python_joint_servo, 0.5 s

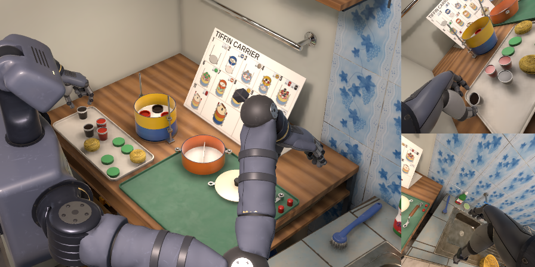R joints 84 46 -53 104 -117 99 -134, 568 -228 393, 0 0 -100, 100 0 0, 96, tips 15 -12 123, 21 106 124, 4 106 125, -13 107 122, -28 104 102. L joints 94 100 -128 71 147 -37 -76, 346 676 65, 3 0 -100, -98 20 -3, 27, tips 15 -17 124, 15 -76 125, 6 -43 75, -10 -40 66, -21 -39 60. Torso joints 711. Base. Camera -93 -1064 1332, 36 69 -63, 88 -47 -1
right.servo_j([1.468, 0.808, -0.926, 1.820, -2.037, 1.734, -2.333])
right.gripper.move(0.096)
right.move_thumb(0.015, -0.012, 0.123)
right.move_index(0.021, 0.106, 0.124)
right.move_middle(0.004, 0.106, 0.125)
right.move_ring(-0.013, 0.107, 0.122)
right.move_little(-0.028, 0.104, 0.102)
left.servo_j([1.643, 1.750, -2.227, 1.234, 2.570, -0.652, -1.330])
left.gripper.move(0.027)
left.move_thumb(0.015, -0.017, 0.124)
left.move_index(0.015, -0.076, 0.125)
left.move_middle(0.006, -0.043, 0.075)
left.move_ring(-0.010, -0.040, 0.066)
left.move_little(-0.021, -0.039, 0.060)
torso.move(0.711)
base.move(0.000, 0.000, 0.000)

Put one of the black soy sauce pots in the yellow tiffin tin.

right.servo_j([1.468, 0.806, -0.927, 1.819, -2.038, 1.733, -2.333])
left.servo_j([1.689, 1.713, -2.349, 1.191, 2.710, -0.638, -1.447])
left.move_middle(0.006, -0.043, 0.074)
left.move_ring(-0.009, -0.040, 0.066)
